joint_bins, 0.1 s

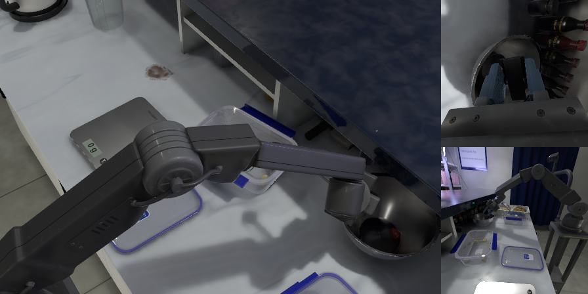R joints 16 50 71 52 35 17, 618 -122 144, 62 28 -73, 70 22 68, 32. Camera 78 -439 936, 38 54 -75, 81 -58 -1

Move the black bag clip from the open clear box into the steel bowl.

131 131 125 136 124 129 77
